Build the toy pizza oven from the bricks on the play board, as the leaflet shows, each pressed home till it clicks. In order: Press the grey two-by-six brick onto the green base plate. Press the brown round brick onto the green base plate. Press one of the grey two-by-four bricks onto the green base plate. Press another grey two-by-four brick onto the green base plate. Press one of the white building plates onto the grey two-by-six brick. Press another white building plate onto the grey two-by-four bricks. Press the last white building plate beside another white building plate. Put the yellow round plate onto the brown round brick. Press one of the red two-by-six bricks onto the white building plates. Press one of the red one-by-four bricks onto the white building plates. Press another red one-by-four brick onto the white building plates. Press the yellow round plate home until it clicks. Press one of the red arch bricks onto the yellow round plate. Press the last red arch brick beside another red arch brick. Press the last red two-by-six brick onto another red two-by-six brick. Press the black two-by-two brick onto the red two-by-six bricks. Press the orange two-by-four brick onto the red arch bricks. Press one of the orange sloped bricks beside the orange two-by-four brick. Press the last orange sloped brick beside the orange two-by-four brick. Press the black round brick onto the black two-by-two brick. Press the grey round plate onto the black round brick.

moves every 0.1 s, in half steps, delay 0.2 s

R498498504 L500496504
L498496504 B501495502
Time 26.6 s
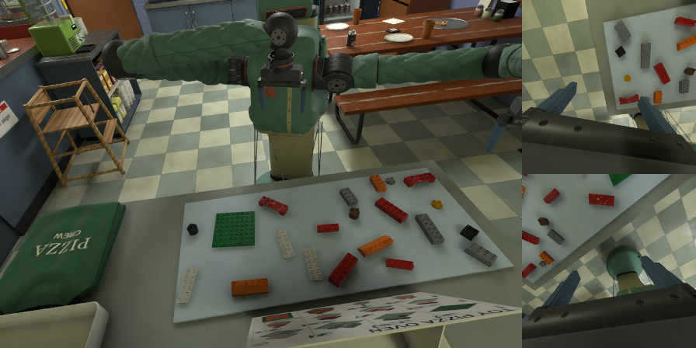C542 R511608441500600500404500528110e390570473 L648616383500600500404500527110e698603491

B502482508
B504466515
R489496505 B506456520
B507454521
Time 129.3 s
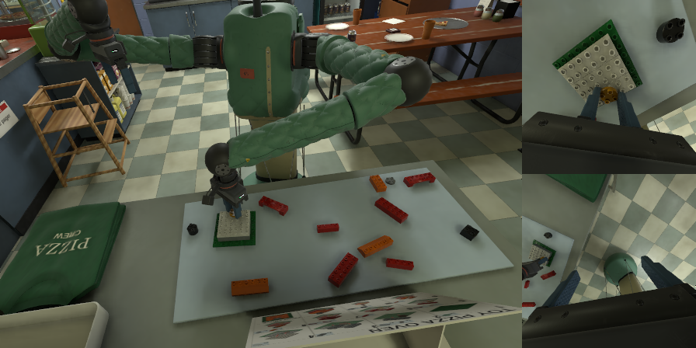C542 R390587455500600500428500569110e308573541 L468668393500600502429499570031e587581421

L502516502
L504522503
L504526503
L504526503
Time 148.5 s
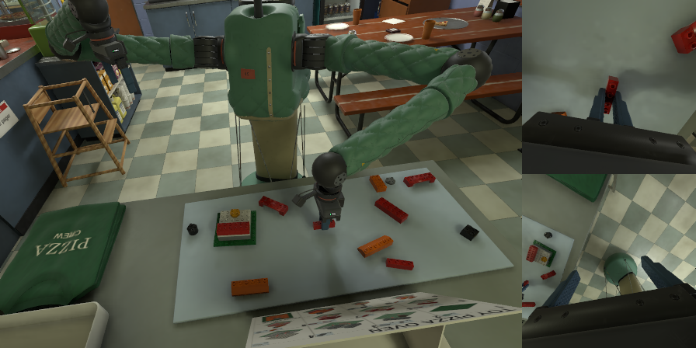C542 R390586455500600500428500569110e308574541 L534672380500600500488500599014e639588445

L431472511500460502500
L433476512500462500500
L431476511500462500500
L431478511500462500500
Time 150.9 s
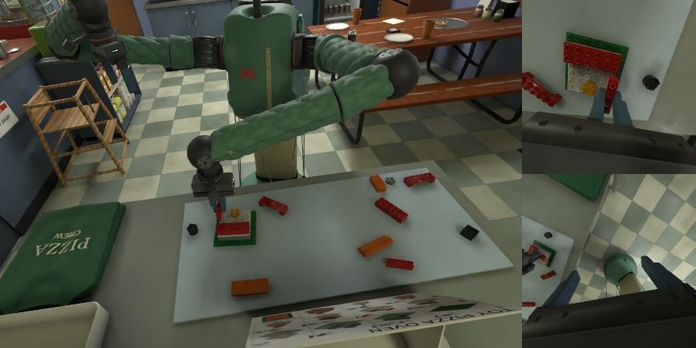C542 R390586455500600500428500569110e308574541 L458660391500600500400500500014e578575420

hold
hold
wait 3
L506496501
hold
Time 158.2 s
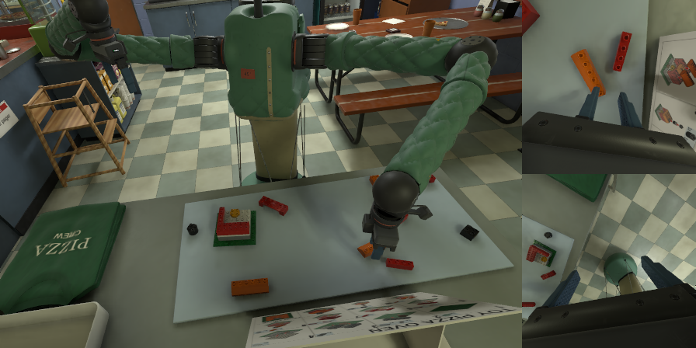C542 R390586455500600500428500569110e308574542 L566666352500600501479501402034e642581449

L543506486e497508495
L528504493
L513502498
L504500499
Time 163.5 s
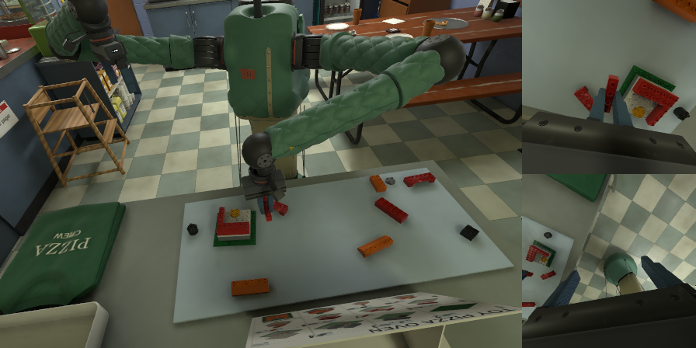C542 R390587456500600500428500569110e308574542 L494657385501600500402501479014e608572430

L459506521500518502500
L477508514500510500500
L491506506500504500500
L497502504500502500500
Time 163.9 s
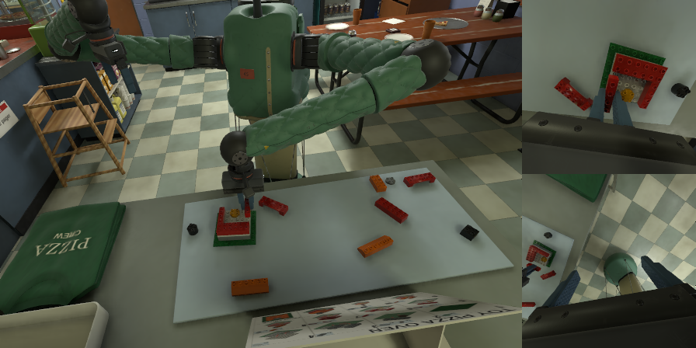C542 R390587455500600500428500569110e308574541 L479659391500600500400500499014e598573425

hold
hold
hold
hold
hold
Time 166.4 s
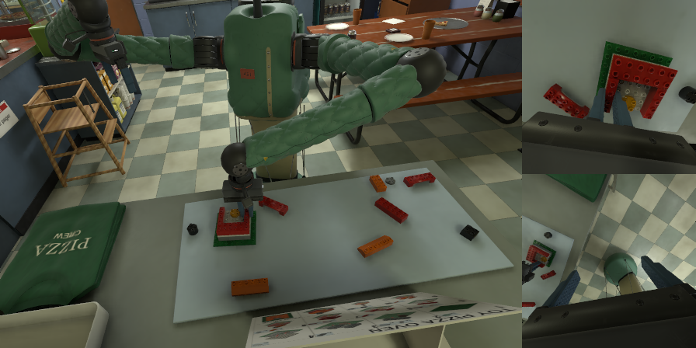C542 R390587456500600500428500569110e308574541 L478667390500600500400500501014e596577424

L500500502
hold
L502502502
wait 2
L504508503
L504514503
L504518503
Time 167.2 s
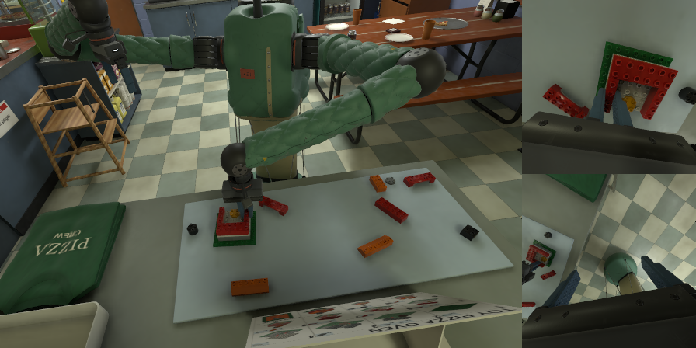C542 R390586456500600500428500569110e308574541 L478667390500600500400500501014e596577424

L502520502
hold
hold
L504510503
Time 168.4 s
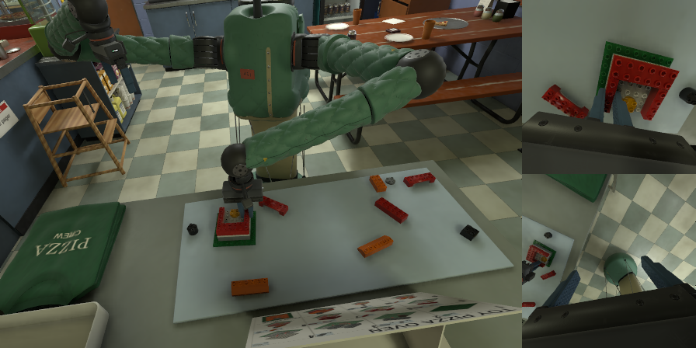C542 R390587455500600500428500569110e308574541 L478668390500600500400500501014e596578424

hold
hold
hold
L502482500
L500466502
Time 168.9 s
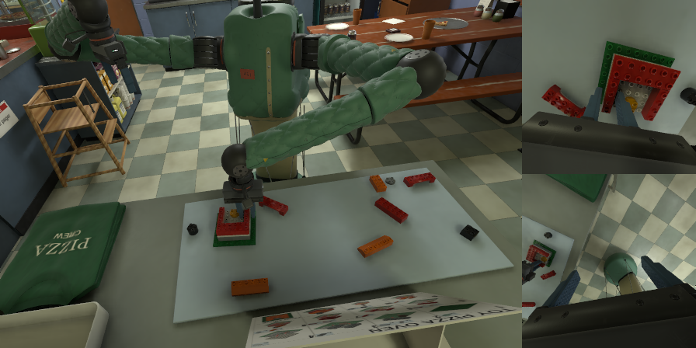C542 R390586455500600500428500569110e308574541 L478668390500600500400500501025e596578424

L497460504e490484500
L493466505
L478476510
L464490516500500500488
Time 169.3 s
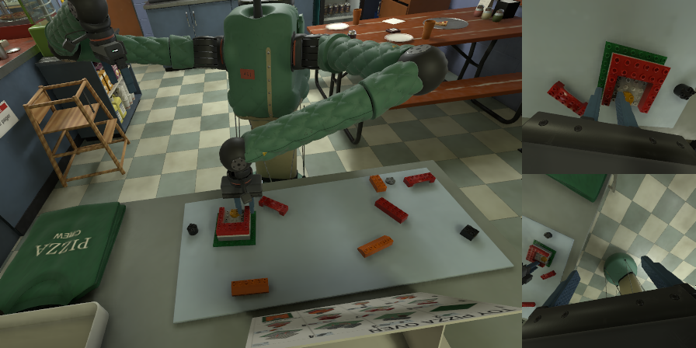C542 R390586455500600500428500569110e308574541 L478663390500600500400500501025e596575424

L458502516
L465512514
L478520510
L493522507e478518490
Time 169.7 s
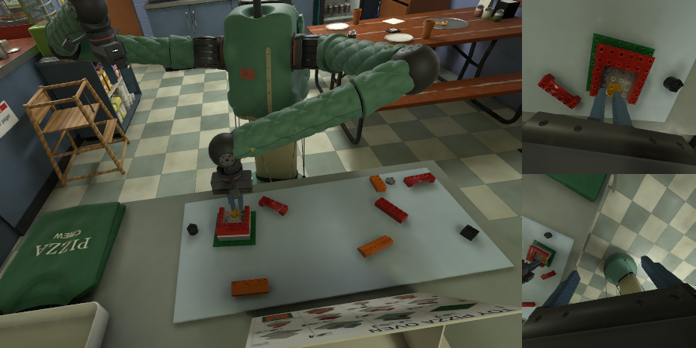C542 R390587455500600500428500569110e308574541 L470661393500600500400500501013e591574423

L502518502e483514493
L502512502
L502508502
L500506502
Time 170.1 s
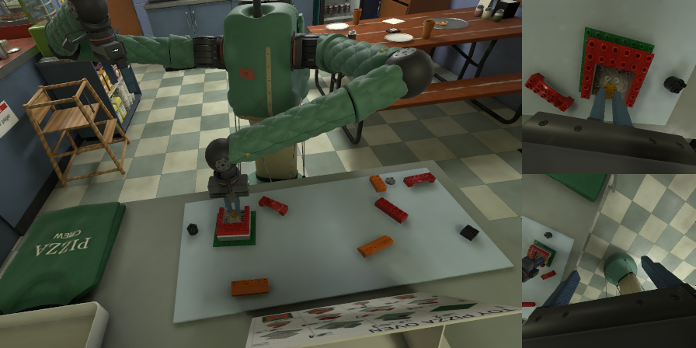C542 R390587455500600500428500569110e308573541 L468666394500600500400500501013e587576422

L502508502
L502514502
L502520502
L502524502
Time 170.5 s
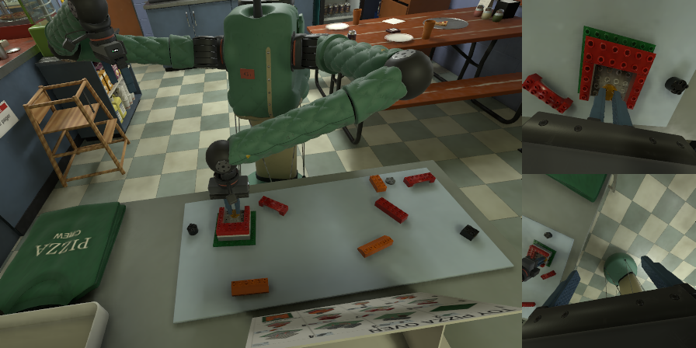C542 R390586456500600500428500569110e308574541 L468667394500600500400500501014e587577421

L502526502502500500500
L502524502
L502512502
L502500502
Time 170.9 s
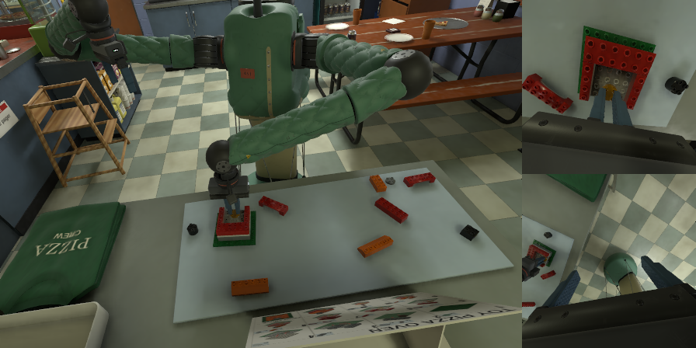C542 R390586456500600500428500569110e308574541 L468667394500600500400500501014e587577421

L502490502
L502484502e492496499
L504484503
L503488505
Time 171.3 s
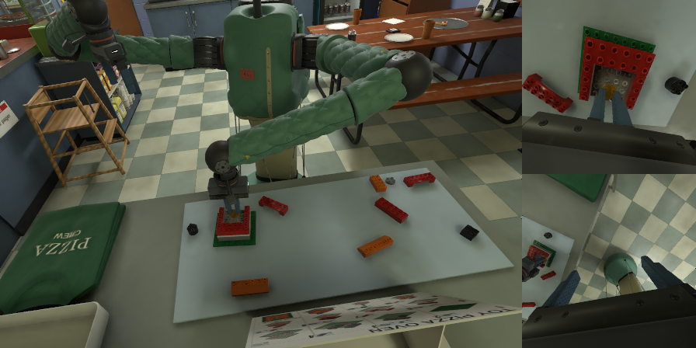C542 R390587455500600500428500569110e308574541 L468667394500600501400500501013e587577421

hold
hold
hold
L502498500
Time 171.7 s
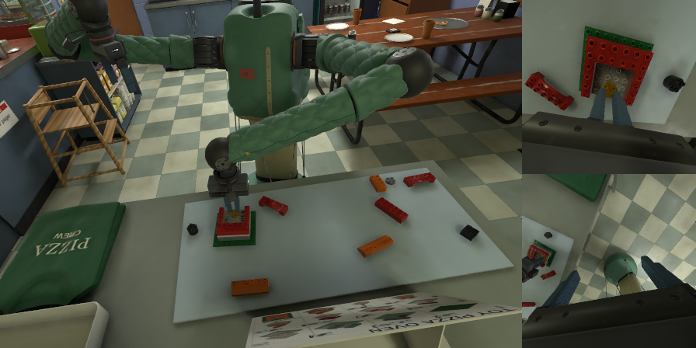C542 R390586456500600500428500569110e308574541 L468665394500600500400500501013e588576422

L504494501
L509482504
L523468506500498500500
L553470512500496500500
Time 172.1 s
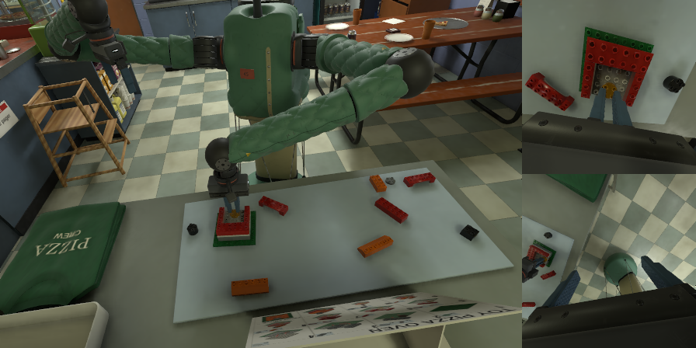C542 R390587455500600500428500569110e308574541 L468665394500600500400500501013e588576422

L581480515500496500540e565498521
L600492519500496500540e580496530
L608494521500494500540
L612500523500494500540
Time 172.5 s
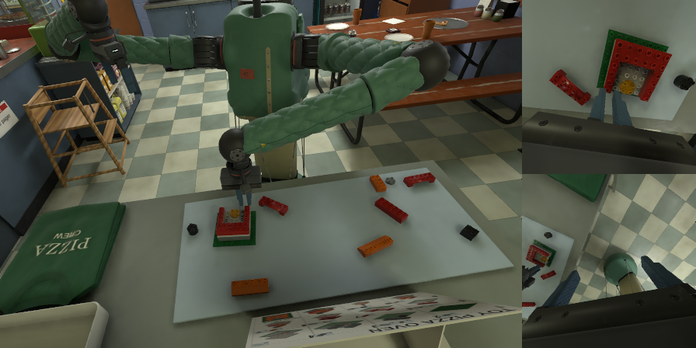C542 R390586455500600500428500569110e308574541 L480660396500600500400500499017e598574425

L612500523500494500540
L610502523500496498540e589510545
L610502521500496498537e584510549
L608502523500496500500e584516553
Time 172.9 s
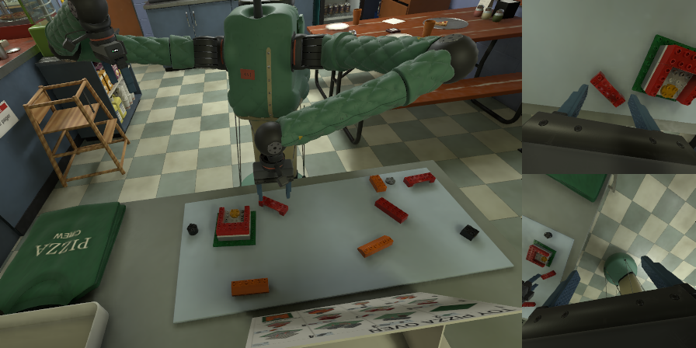C542 R390586456500600500428500569110e308574541 L503660401499600500400499494084e619574434

L608504523500494500500e583524557
L612504521500494500500e582524562
L610504523502494498500e581522566
L612504523500494498500e576526570
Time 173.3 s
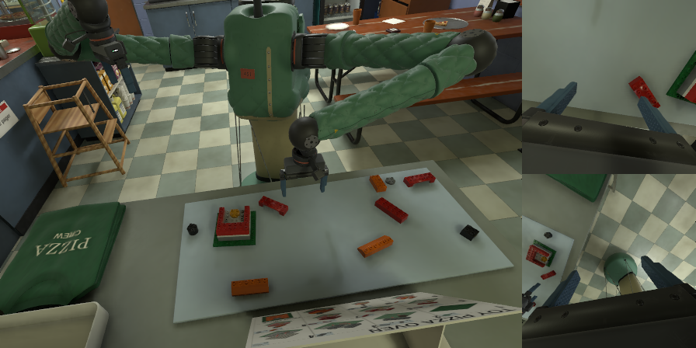C542 R390587456500600500428500569110e308574542 L525661405499600499400499491110e639577447

L608504523500496500500e574530573
L610506523500496500500e572530579
L610506523500494498500
L610504521500494498500
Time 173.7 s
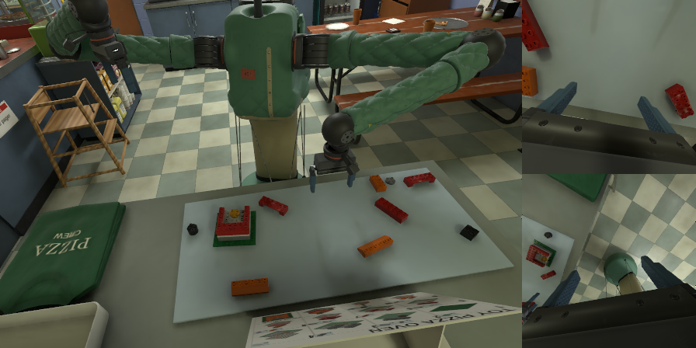C542 R390586455500600500428500569110e308574541 L548662409499600500401499488110e657582464

L608504523500494500500
L610506523
L608506523500496498500
L608506523
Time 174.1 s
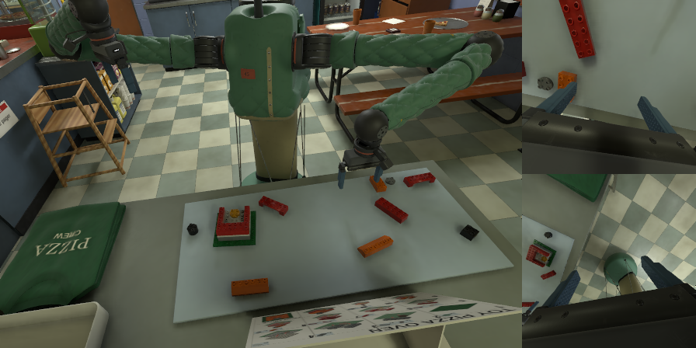C542 R390586455500600500428500569110e308574541 L568664413499600500401499484110e672590484

L608506523
L606506522
L608506523
L608506523
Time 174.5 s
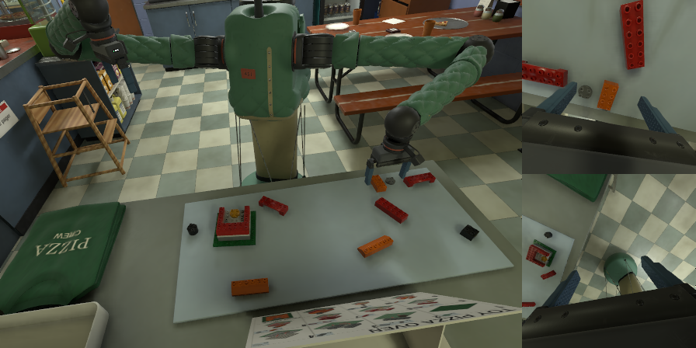C542 R391586455500600500428500569110e308574541 L591666418500600500402500482110e682600505

L604508522e516538578
L588508519
L568506515
L545506511
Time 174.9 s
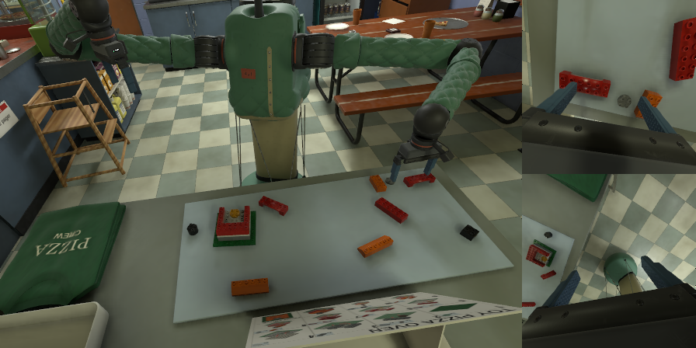C542 R391586455500600500428500569110e308574541 L616668422500600500402500482110e688609524

L529504508
L513502505
hold
L500498502
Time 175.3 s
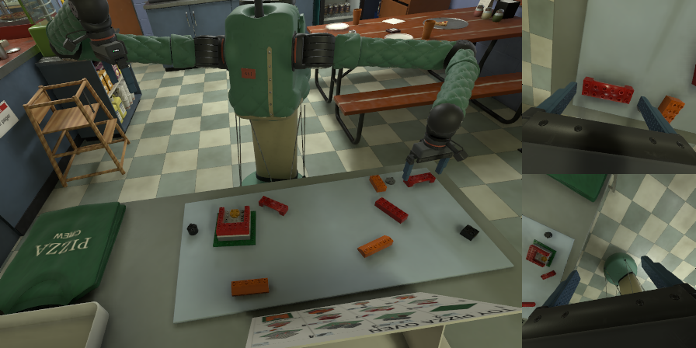C542 R391586455500600500428500569110e308574541 L625670424500600500402500482110e689613533

hold
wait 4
L495496503
L493494503
hold
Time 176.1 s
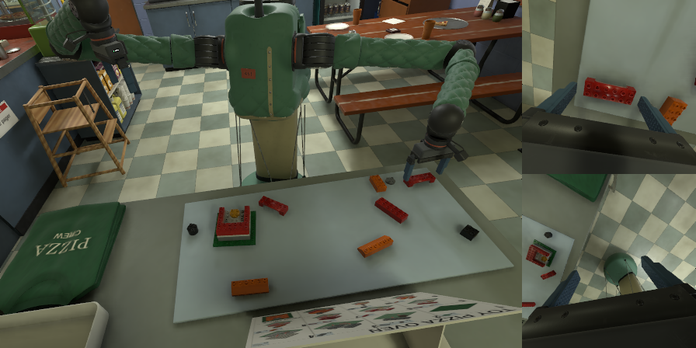C542 R391586455500600500428500569110e308574541 L626670424500600500402500482110e689613533

hold
hold
L499506504
L499516506
L497522506500500502500
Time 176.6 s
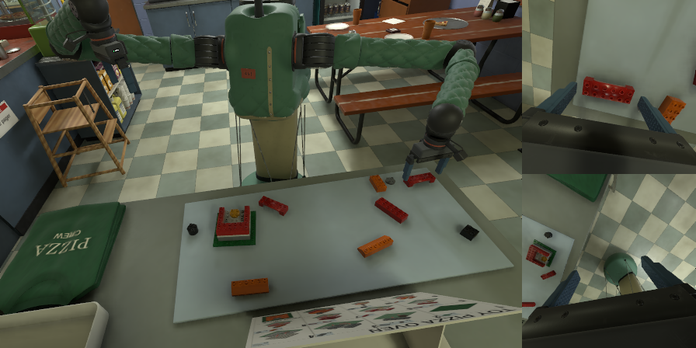C542 R391586455500600500428500569110e308574541 L625670424500600500402500482110e689613533

L497520506
L499516504
L500508502
L500502502
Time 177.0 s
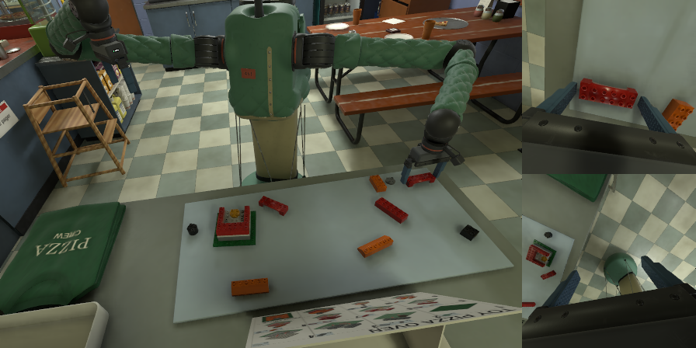C542 R391586455500600500428500569110e308574541 L625675425499600500402499482110e689613534

hold
L498496502500500500460
L498496502500500500460
L500496502498500500460
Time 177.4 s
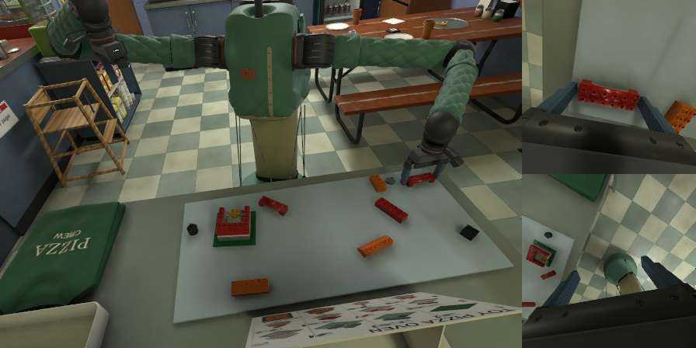C542 R391586455500600500428500569110e308574541 L625676425499600500402499482110e689613534

L500496502498500500460
L500496502500500500490
L498496502500500500490
L498496502500500500490
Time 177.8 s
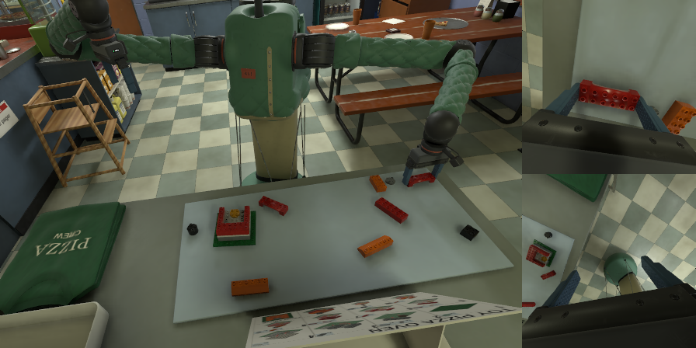C542 R391586455500600500428500569110e308574541 L625676425499600500402499482094e689613534

hold
hold
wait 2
L488480500
L474464497500502498500
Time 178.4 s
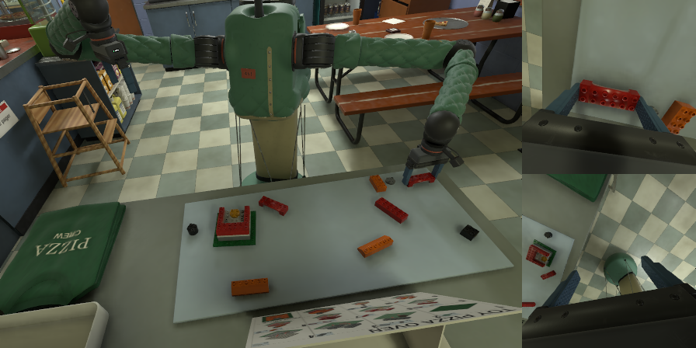C542 R391586455500600500428500569110e308574541 L625676425499600500402499482094e689613534

L449456492
L425460488500504500500
L407464484500506500500
L397468483500506500500
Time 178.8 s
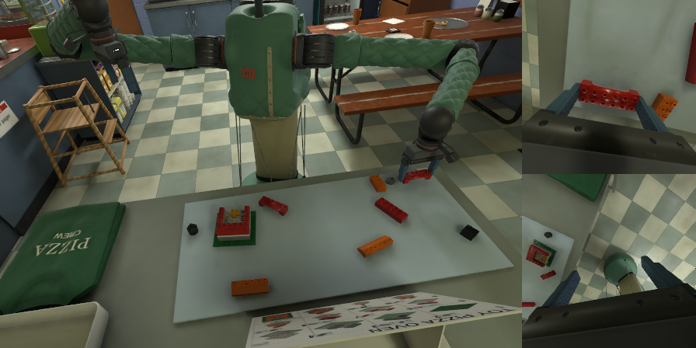C542 R391586455500600500428500569110e308574541 L617670423500600500401500483094e688611529

L392472481500506500500
L390476481e467452396
L392478481500504502500e461448395
L390480481500506502500e454442391
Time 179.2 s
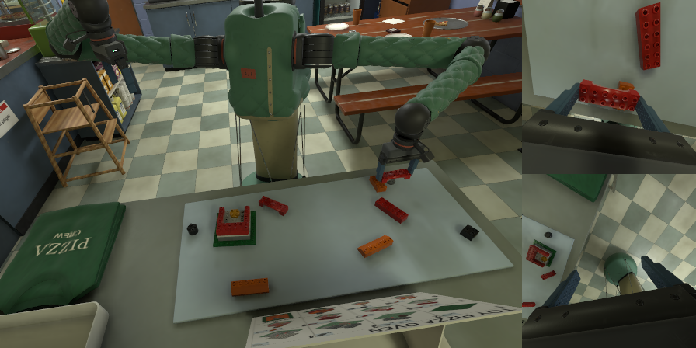C542 R391586455500600500428500569110e308574541 L599665420500600500401500487094e685603512

L392484481500506500500
L389484483500506500500
L390484481
L390486481500506502500
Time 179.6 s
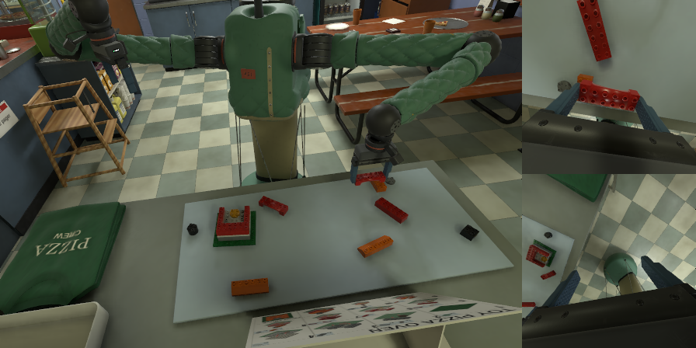C542 R391586455500600500428500569110e308574541 L574661415501600500400501491094e676593492

L392488481e425456400
L392490481500506500500e419456401
L392490481500506500500e414464404
L392490481498506500500e411470410
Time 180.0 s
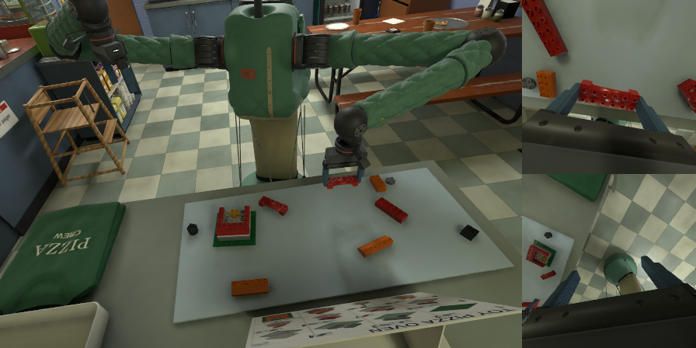C542 R390586455500600500428500569110e308574541 L554659411500600500400500494094e663584471

L394490482498504502500e406476415
L390492481500506502500e400478416
L394494480e402482424
L394494480500504500500e398486428
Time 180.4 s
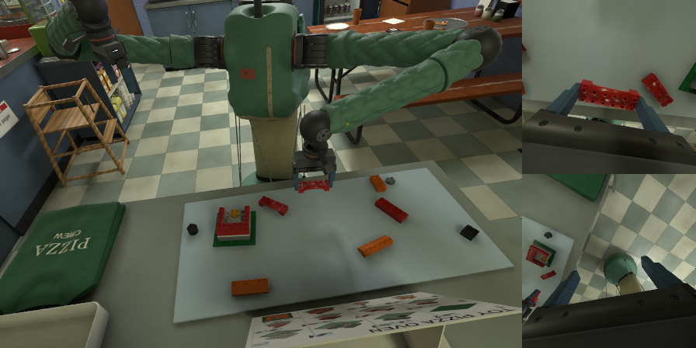C542 R390586455500600500428500569110e308574541 L528658406501600500400501498094e645576453

L394494482e395490431
L394496482e398492438
L396498482e397494444
L394498482
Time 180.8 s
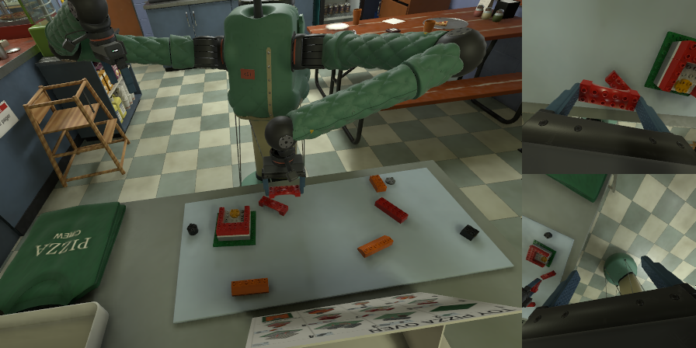C542 R390586455500600500428500569110e308574541 L505657401501600501400501501094e625572439

L394500480
L396502480
L412506483e405506466
L431504487498500502500e423504475
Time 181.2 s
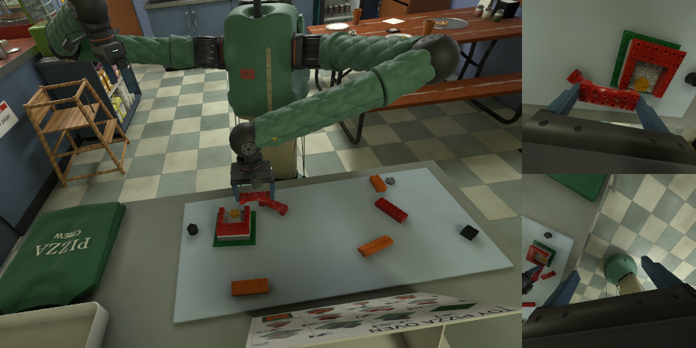C542 R390587455500600500428500569110e308574541 L482658397501600501400501501094e604571428

L456504494
L474504497
L488504498
L496502499
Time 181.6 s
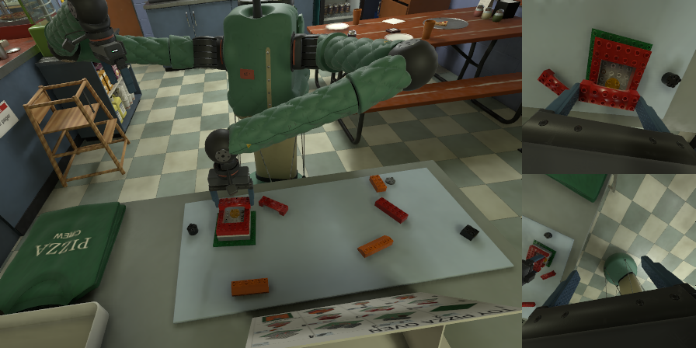C542 R390587455500600500428500569110e308574541 L469659395501600500400501501094e589571423

hold
hold
hold
L504498503
hold
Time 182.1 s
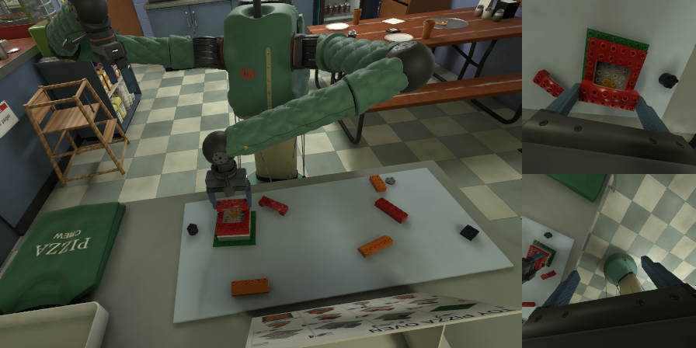C542 R390587455500600500428500569110e308574541 L468660394501600500400501501094e587572422

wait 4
L504498501
L506498501
hold
hold
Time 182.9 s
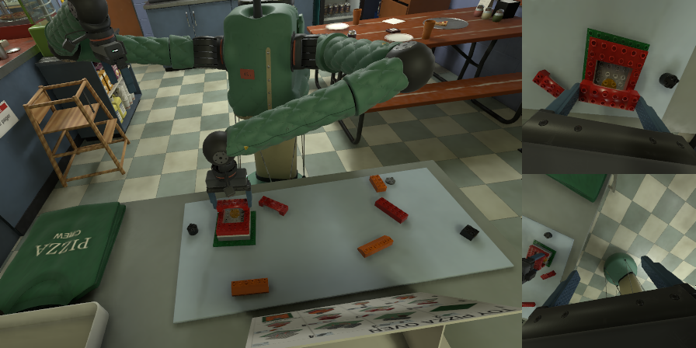C542 R390587455500600500428500569110e308574541 L468660394501600500400501501094e587572422

hold
L502502500502500502500
L502508500
L504508501502498502500
L502506500
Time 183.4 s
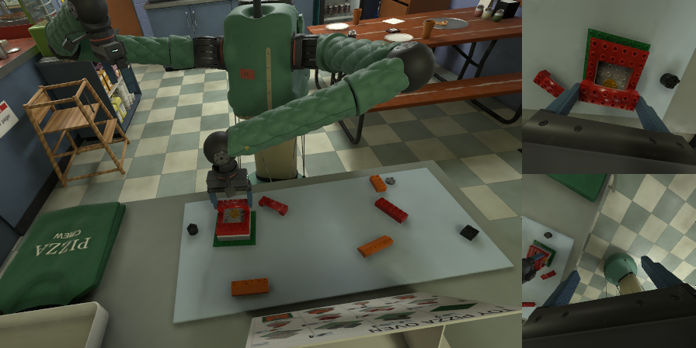C542 R390587456500600500428500569110e308574541 L468661394500600500400500501094e588573422

L502504500
L502504502
hold
hold
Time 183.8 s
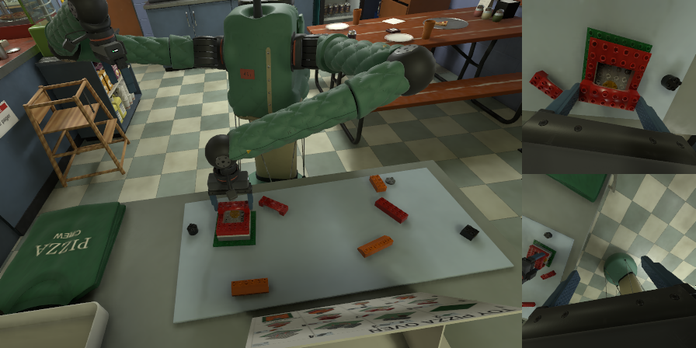C542 R390586456500600500428500569110e308574541 L468662394499600501400499500094e588574422

L502502502
L500500502500502500500
L497500504
hold
L502500502
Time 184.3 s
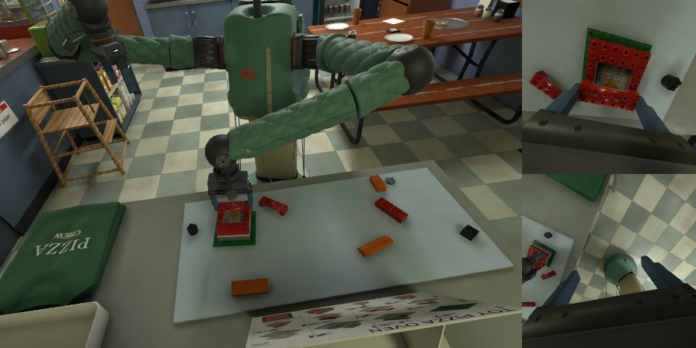C542 R390587455500600500428500569110e308574541 L468662394499600501400499500094e588574422

hold
L504502503
hold
hold
L502512502
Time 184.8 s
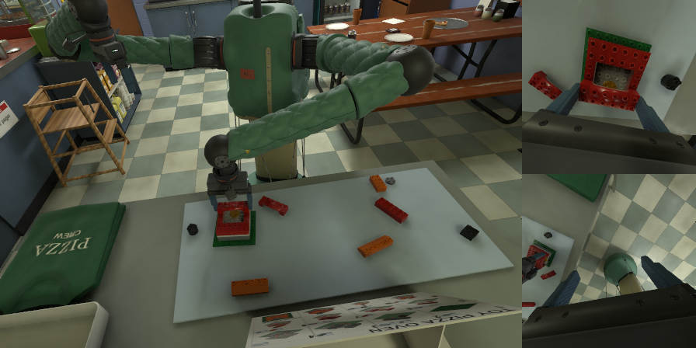C542 R390586456500600500428500569110e308574541 L468663394499600500400499501094e588574422

L504522503
L504528503
L504532503
L504534503
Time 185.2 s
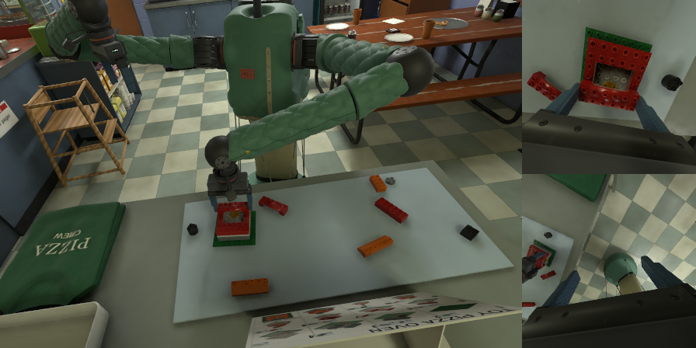C542 R390586456500600500428500569110e308574541 L468663394499600500400499501094e588575422

L504530503
L504516503e491510496
L504500503e494500499
L504498503
